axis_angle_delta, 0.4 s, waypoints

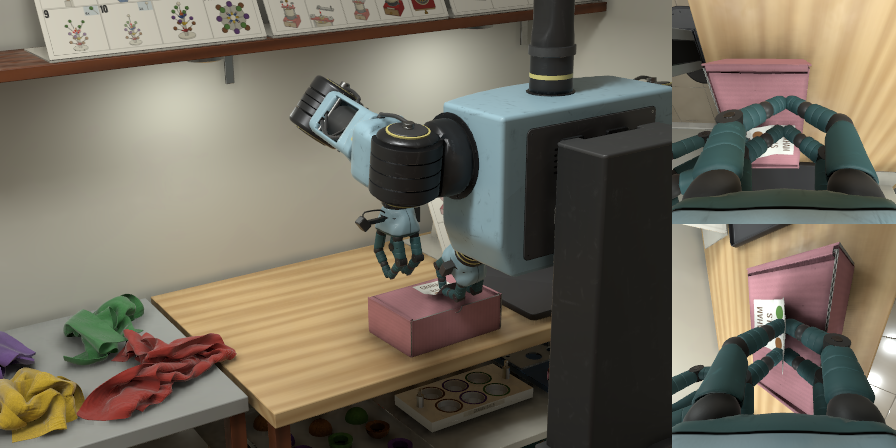R 416 -108 105, 64 -22 -74, -76 -5 -65, 0, tips 18 -4 130, 19 6 130, -19 4 129, -19 -7 130. L 487 -28 130, 0 0 -100, 100 1 0, 0, tips 19 8 128, 19 -4 127, -19 -6 128, -19 5 128. Base. Camera -972 952 827, 82 -47 -32, -51 -86 -3

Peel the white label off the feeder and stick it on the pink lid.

right position: 0.2 0.2 -0.1; rotation: 0.12 -0.06 -0.99 0.5; gripper: 0.0; thumb: 0.0 1.6 -0.9; index: 0.0 -2.1 -1.2; middle: 0.0 -1.8 -1.0; ring: 0.0 1.6 -0.8
left position: 0.1 -3.0 -0.4; thumb: 0.0 -0.5 -0.3; index: 0.0 0.9 -0.5; middle: 0.0 0.9 -0.6; ring: 0.0 -1.0 -0.6
base: 0.1 0.0 0.0
